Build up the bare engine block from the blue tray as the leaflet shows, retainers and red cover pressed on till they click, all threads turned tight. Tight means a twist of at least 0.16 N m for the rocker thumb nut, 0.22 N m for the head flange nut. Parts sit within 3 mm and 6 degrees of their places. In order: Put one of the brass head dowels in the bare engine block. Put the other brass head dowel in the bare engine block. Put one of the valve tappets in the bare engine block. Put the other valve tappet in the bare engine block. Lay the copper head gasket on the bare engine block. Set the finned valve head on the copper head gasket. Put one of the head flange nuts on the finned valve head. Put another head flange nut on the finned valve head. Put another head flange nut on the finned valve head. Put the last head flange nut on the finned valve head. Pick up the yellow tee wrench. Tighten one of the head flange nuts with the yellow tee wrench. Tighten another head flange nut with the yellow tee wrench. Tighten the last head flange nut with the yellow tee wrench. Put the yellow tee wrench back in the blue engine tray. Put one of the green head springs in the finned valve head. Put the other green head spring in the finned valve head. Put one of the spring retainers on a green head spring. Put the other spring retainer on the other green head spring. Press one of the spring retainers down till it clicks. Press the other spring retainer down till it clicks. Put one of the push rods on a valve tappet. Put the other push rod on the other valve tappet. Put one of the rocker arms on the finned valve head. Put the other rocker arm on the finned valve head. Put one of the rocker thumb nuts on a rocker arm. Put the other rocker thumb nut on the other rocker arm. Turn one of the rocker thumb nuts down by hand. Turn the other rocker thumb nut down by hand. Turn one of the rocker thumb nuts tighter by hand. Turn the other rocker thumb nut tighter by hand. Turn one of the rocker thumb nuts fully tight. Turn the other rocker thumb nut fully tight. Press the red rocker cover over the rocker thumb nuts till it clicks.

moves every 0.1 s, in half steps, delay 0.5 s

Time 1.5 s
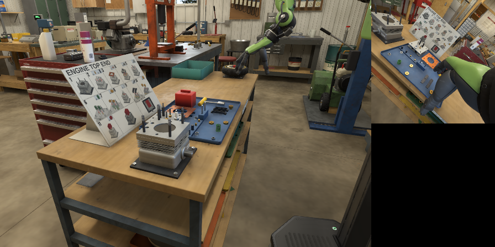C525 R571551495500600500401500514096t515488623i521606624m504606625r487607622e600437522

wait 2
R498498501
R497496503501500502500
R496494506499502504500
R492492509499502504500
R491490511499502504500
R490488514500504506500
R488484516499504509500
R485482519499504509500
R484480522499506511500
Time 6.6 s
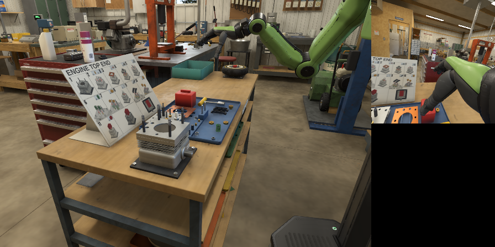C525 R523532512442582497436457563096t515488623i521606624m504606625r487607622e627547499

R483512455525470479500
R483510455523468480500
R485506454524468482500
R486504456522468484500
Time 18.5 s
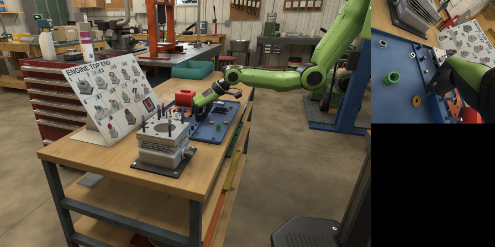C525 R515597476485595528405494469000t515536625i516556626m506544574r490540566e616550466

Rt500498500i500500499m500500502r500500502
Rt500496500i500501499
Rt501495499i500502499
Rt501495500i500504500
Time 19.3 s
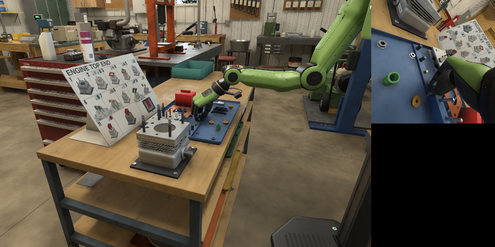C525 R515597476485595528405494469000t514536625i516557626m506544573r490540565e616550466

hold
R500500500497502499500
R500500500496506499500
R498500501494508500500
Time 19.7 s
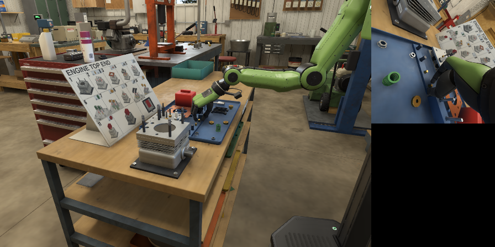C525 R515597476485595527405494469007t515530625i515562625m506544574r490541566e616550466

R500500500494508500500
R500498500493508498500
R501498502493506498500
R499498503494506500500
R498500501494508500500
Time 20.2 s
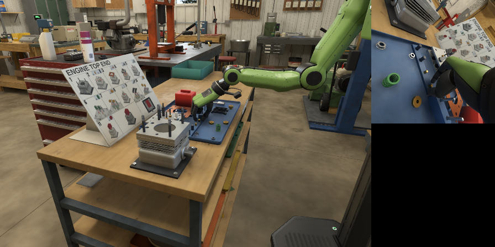C525 R515597476486596526404494472007t515531625i515562625m506544574r490541566e616550466

R498500501494508500500
R500498500494506500500
R500498500495506497500
R501500502493508498500
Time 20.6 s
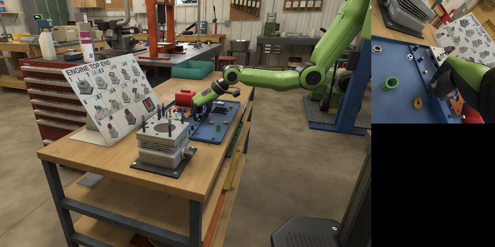C525 R515597476489597521403494478007t515531625i515562625m506544574r490541566e616550466

R499500503494508500500
R501500502494508500500
R500498500496506499500
R500498500496506499500
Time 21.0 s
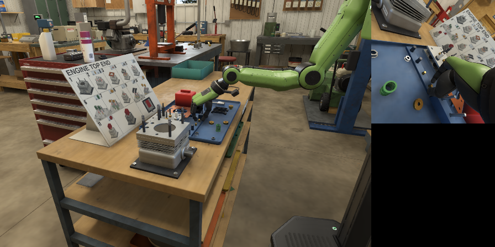C525 R515597476490598518402493483007t515531625i515562625m506544574r490541566e615550467

R498500501493508498500
R499500503493508498500
R499500503494508500500
R501500502494508500500
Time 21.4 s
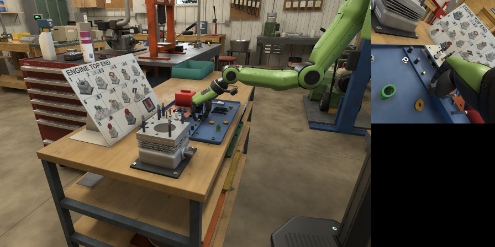C525 R515597476492599514401493489007t515531625i515562625m506544574r490541566e615549467

R501498502496508499500
R500498500496506499500
R500504500496506499500
R500508500
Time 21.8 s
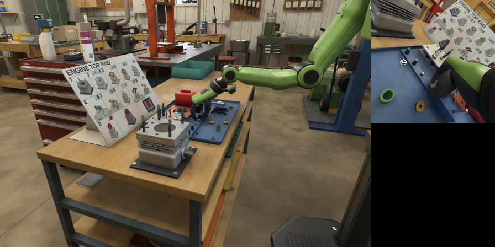C525 R514597476493599510400494494007t515531625i515562625m506544574r490541566e614549468

hold
hold
hold
R498502501t500506499i500496500
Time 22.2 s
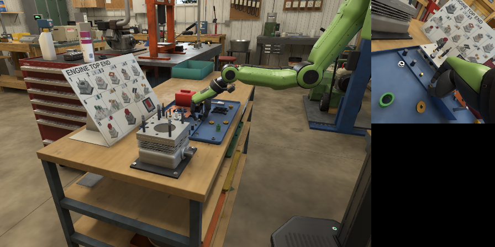C525 R515597476494600506400494500007t515531625i515562625m506544574r490541566e614549468

hold
R498502501500502500500t500506500i500495500
Rt500501500i501495500
R498502501500500500500t500504499i500497499
R498504501t501507498i501495498m500499497r500500497
Rm500500497
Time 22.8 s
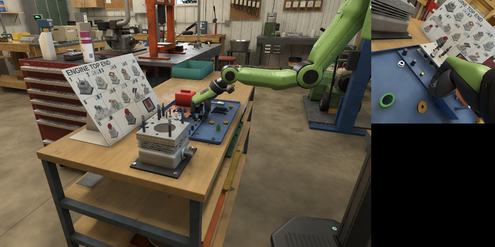C525 R514598476494600506400494501004t515533625i516560625m506544574r490541566e614549468

Rm500500497r500500497
Rt500507498m500500497r500500497
Rm500500497
Rm500500497r500501498
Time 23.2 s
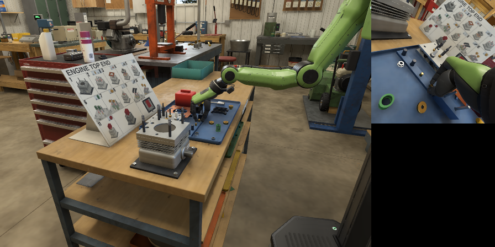C525 R514597476494600505400494501003t515533625i516558626m506544574r490541566e614549468

R497502499
R497500499
hold
hold
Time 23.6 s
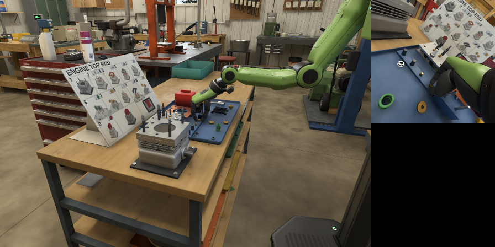C525 R514597476494600505400494501003t515533625i516558626m507544568r490541561e614549468

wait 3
Rt500510497i501492497m500500498r500501498
Rm500500497r500501497
Rt500511497
Rm500501498r500501498
Rm500501498
hold
hold
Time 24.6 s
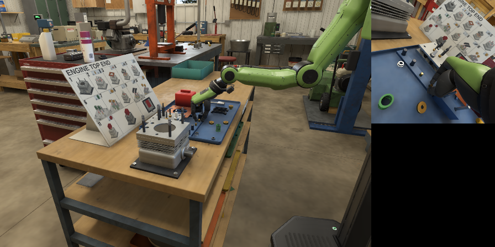C525 R514597476494600505400494501003t515533625i516558625m507544566r490542558e614549468

R500494500
R500488500t500510497
R499484498t500509497i501495498
R499486498m500500501
R499478498t501505499r500499501
R500472500
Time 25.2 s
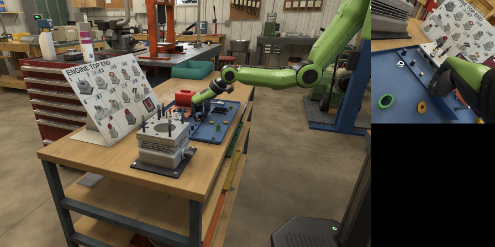C525 R514597476495600505400494501004t516533625i516558625m507545563r490543556e614549468

R502482499
hold
R500500500
hold
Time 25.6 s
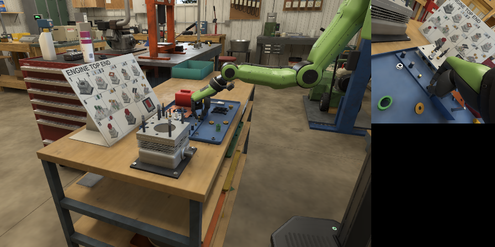C525 R514594476494600505400494501000t515536624i516555624m507545563r490543556e614549468

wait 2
R501472502
R504444511499504498500
R515428533498512494500
R530432554498520492500
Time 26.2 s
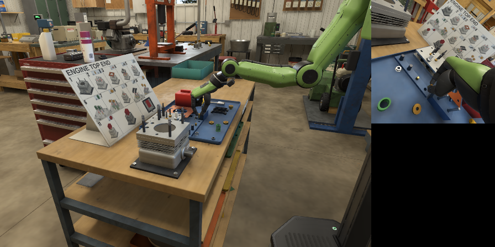C525 R514591476494600505400494501000t515536624i516555624m507545564r490542557e614549468

R542452573498528492500
R552474584497534490500
R555484587497538490500
R555482585498538492500
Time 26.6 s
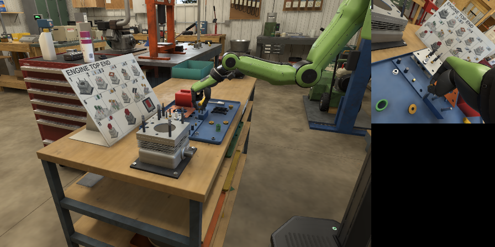C525 R516581480496600505400496505000t515536624i516555624m507545564r490542557e613548470

R555482581500538494500
R555478579501538496500
R556474577501538496500
R557470574501538497500
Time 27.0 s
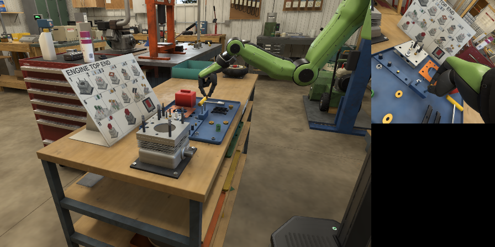C525 R526574496503600502404502528000t515536624i516555624m507545564r490542557e617549481

R557468568504538499500
R557466566504538501500
R557462561504538501500
R556460558507538502500
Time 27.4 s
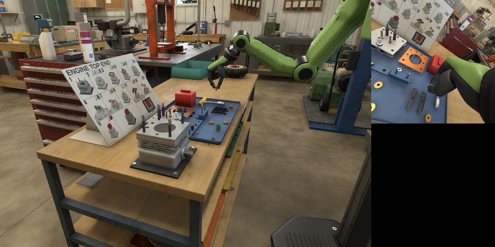C525 R536570511506600501414505551000t515536624i516555624m507545564r490542557e622549491

R557460555508536504500
R554460550508534506500
R544472539508526504500
R531486526505518503500
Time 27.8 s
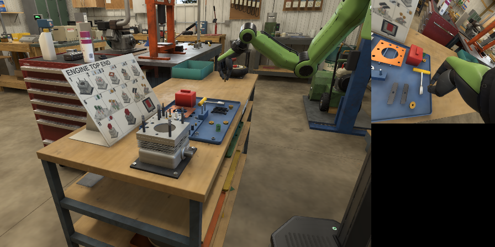C525 R548563525506600501432503573000t515536624i516555624m507545564r490542557e628546503

R517496513503510501500
hold
hold
R500498500
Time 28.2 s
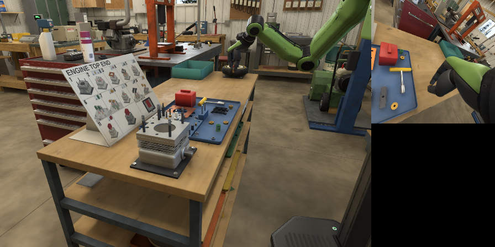C525 R560554537503600506455496589000t515536624i516555624m507545564r490542557e636541516

hold
B500500504
B500500512
B500500522
B500500530
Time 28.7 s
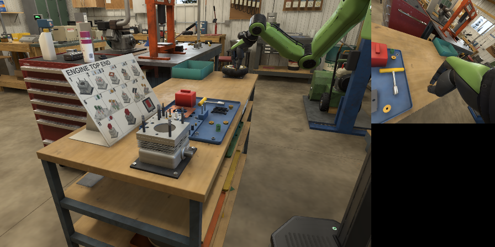C525 R562554538502600507459495591000t515536624i516555624m507545564r490542557e638540517

B500500538
R499500498 B500500546
B500500553
B500500559
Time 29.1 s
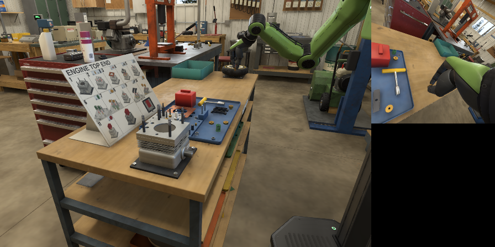C525 R560553536502600507457495590000t515536624i516555624m507545564r490542557e637540517

R497500499 B500500565
B500500570
B500500575
B500500579
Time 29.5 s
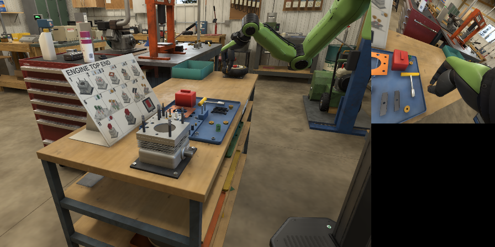C525 R545554520501600507445495583000t515536624i516555624m507545564r490542557e623540512

R501498497500498500500 B500500581
B500500582
B500500584
B500500585
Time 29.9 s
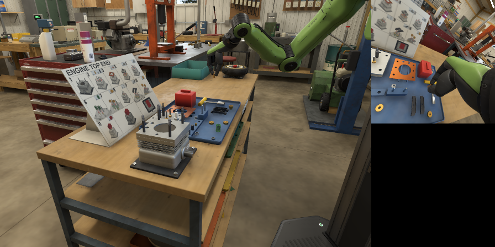C525 R529554498500600507431495572000t515536624i516555624m507545564r490542557e610540504

B500500583
Rt502505499i501494499 B500500580
B500500578
B500500575
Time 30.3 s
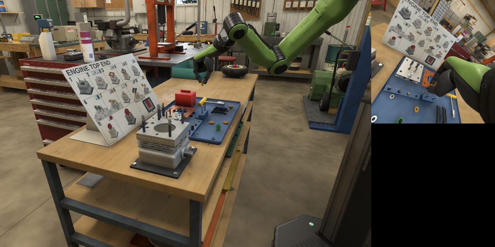C525 R515553463498600507415495553000t515536624i516555624m507545564r490542557e592540489

R500500500t501507498i501493498 B500500570
B500500564
B500500558
R501500502 B500500551
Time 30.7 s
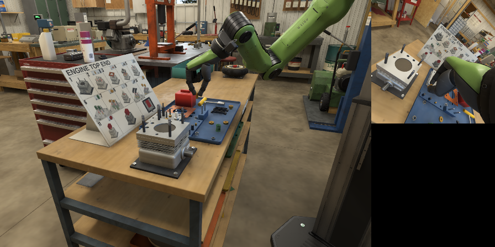C525 R510553425497600507405495530000t516536624i517555625m507545564r490542557e578540469

B500500544
B500500536
B500500528
B500500520
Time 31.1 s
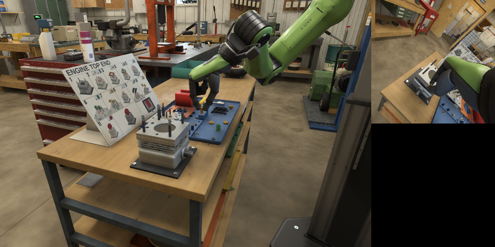C525 R512553394495600506401495510000t517536625i517555625m507545564r490542557e570540450

R501500502500502500500 B500500511
B501500504
R501500502 B505500500
B512500499
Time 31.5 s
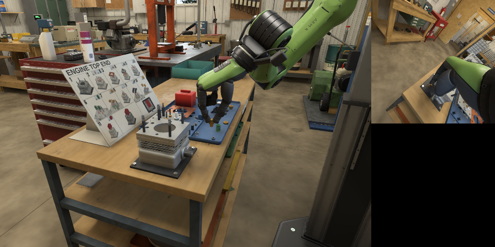C525 R517554375495600505400495498000t517536625i517555625m507545564r490542557e567540437

B519500499
B525500499
B531500500
B537500500
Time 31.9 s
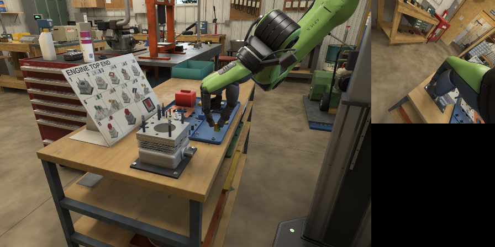C525 R518553371495600505400495496000t517536625i517555625m507545564r490542557e566540433

B543500500
B549500500
B554500500
B558500500
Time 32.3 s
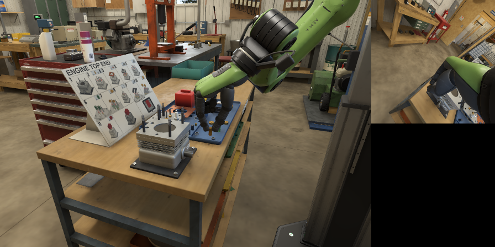C525 R513554362495600505400495496000t517536625i517555625m507545564r490542557e561540424

Rt500506498i501493497 B561500500
B565500500
B568500500
R499500498 B571500500
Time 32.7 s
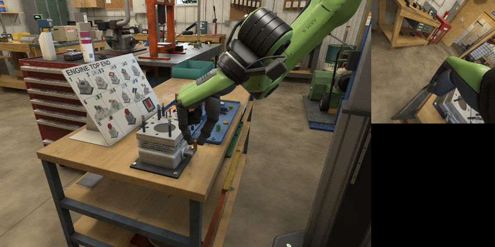C525 R504553347494600505400495496000t517536625i517555625m507545564r490542557e553540412

B572500500
B574500500
B575500500
B574500500
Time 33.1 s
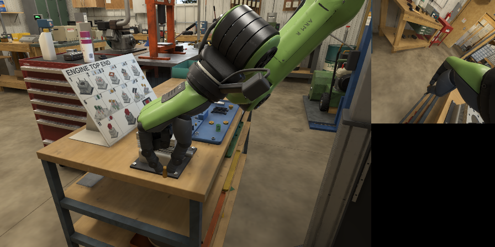C525 R490553324495600505400495496000t516535625i517554625m507545564r490542557e540540389

B574500500
B572500500
B570500500
B568500500
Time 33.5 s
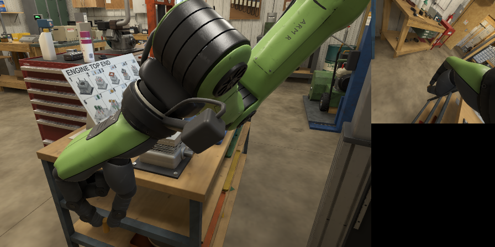C525 R472553294495600505400495496000t516535625i517554625m507545564r490542557e520540356

B566500500
B562500500
B557500500
B553500500
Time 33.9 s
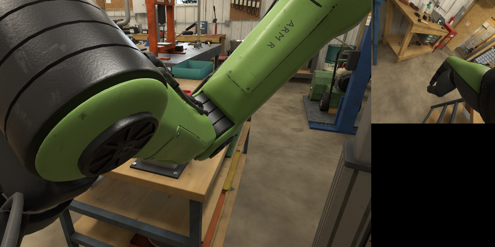C525 R458554270495600505400495496000t516535625i517554625m507545564r490542557e508540335

B548500500
B543500500
B537500500
B531500500
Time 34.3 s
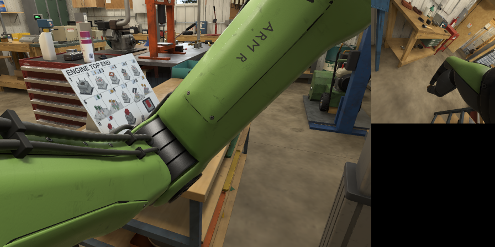C525 R444554246495600505400495496000t516535625i517554625m507545564r490542557e494540311

B524500500
B518500500
B512500500
hold
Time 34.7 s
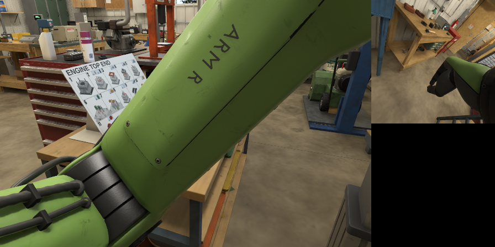C525 R434554229495600505400495496000t516535625i517554625m507545564r490542557e484540293

B501500497
B500500490
B500500480
B500500472
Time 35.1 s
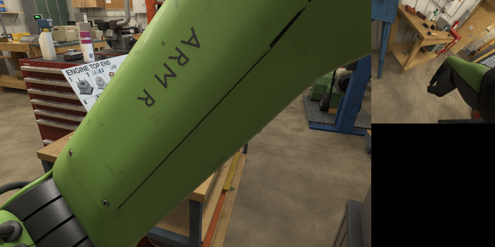C525 R430554221495600505400495496000t516535625i517554625m507545564r490542557e478540283

R498500501 B500500465
B500500457
R501500502 B500500450
B500500444
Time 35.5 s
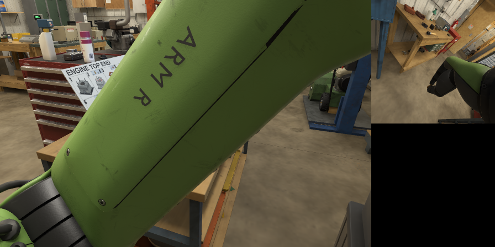C525 R428553223495600505400495498000t516535625i517554625m507545564r490542557e477540283

B500500438
B500500432
R501498502 B500500428
B500500424
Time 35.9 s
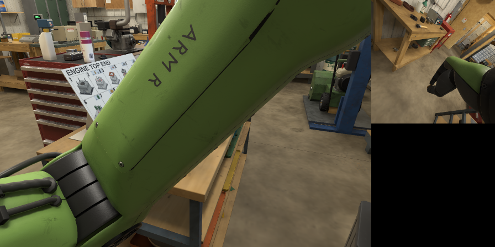C525 R424554240495600506401495509000t516535625i517554625m507545564r490542557e479540293

B500500420
B500500417
B500500417
B500500416
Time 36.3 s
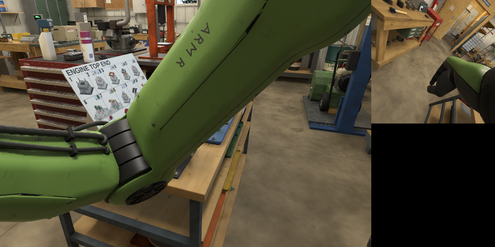C525 R421554269496600507404495528000t516535625i517554625m507545564r490542557e485540310

B500500415
B500500416
B500500418
B500500420
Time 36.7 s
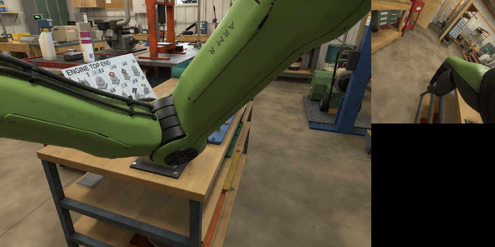C525 R426554311498600508415495552000t516535625i517554625m507545564r490542557e500540335

B500500423
B500500428
B500500433
B500500439
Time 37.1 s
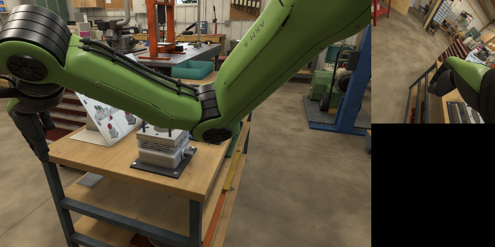C525 R438554342500600508428495570000t516535625i517554625m507545564r490542557e514540348

B500500444
R500500500 B500500451
B500500458
R499500498 B500500465
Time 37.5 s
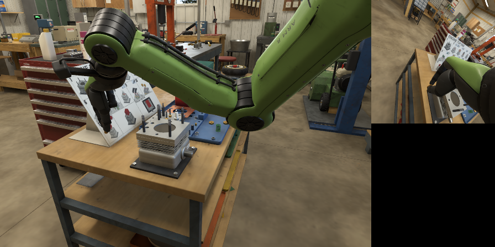C525 R460553374502600507448495585000t516535625i517554625m507545564r490542557e538540362

B500500473
B500500482
B500500490
R497498499
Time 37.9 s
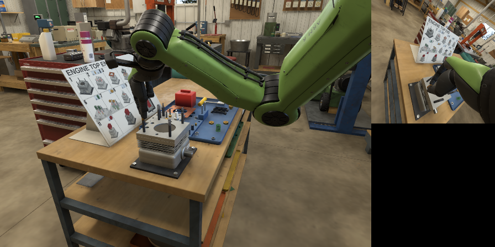C525 R475554388503600507460495591000t516535625i517554625m507545564r490542557e549540366

hold
R500500500
hold
hold
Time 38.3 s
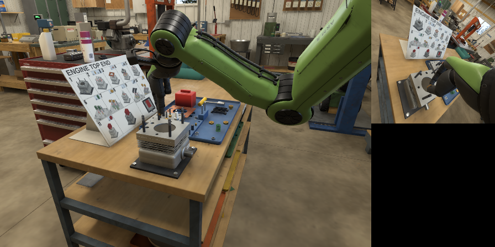C525 R484554395503600507466495594000t516535625i517554625m507545564r490542557e557540368

R496522506500496500500
R492542509500492500500
R494532506
R498510501
hold
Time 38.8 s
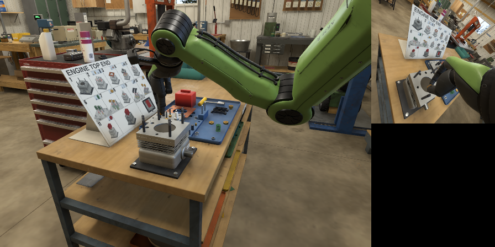C525 R484553395503600507467495594000t516535625i517554625m507545564r490542557e558540368

hold
R500500500
hold
hold
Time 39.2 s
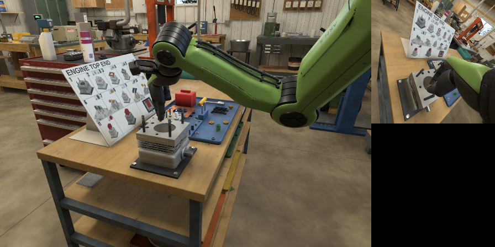C525 R483559397503600507463495593000t516535625i517554625m507545564r490542557e559541367

hold
R488512508500496500500
R478526517500492500500
R483536514500492500500
R493538504500492500500
R500532500501492502500
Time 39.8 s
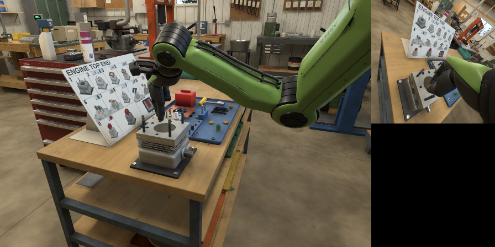C525 R483559397503600507463495593000t516535625i517554625m507545564r490542557e560541367

R502522499501494502500
R500512500
hold
hold
